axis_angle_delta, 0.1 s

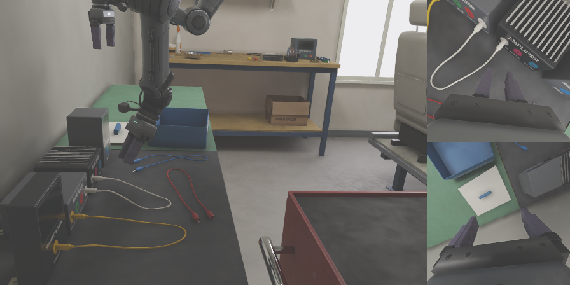R 515 3 375, 0 0 -100, 0 100 0, 94. L 292 338 88, 36 36 -86, 71 -71 0, 30. Base. Camera -149 1301 511, 17 -93 -33, -98 -20 4

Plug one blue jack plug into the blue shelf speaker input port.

right position: 0.0 0.0 0.0
left position: 0.5 -4.9 -0.1; rotation: -0.09 0.06 0.99 4.5; gripper: 3.3
base: 0.0 0.0 0.0
